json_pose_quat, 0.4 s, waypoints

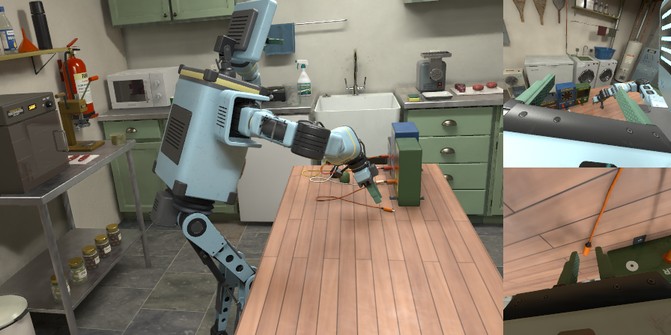R 414 -496 50, 34 -32 -88, 69 73 0, 30. L 330 46 565, 41 -91 -7, -91 -41 -9, 110. Base. Camera -562 -1629 682, 39 87 -32, 90 -43 -8
{"right": {"position": [0.414, -0.496, 0.050], "rotation": [0.223, 0.357, 0.902, -0.090], "gripper": 0.030}, "left": {"position": [0.330, 0.046, 0.565], "rotation": [0.343, 0.596, -0.424, 0.590], "gripper": 0.110}, "base": [0.000, 0.000, 0.000]}

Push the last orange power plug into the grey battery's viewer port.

{"right": {"position": [0.425, -0.505, 0.056], "rotation": [0.238, 0.381, 0.888, -0.102]}}
